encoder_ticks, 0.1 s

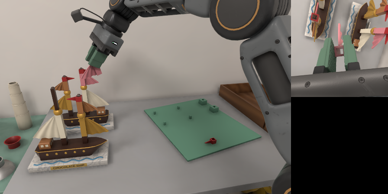R joints -31 26 68 30 67 87, 506 364 1094, 4 56 -83, 89 36 28, 16. Torso joints 412. Base. Camera -105 317 1240, 89 -17 -41, -19 -98 0
1700,2345,2827,2385,2815,3038,16,412,0,0,2048

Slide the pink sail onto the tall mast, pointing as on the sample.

1688,2345,2830,2460,2787,3177,13,412,0,0,2048
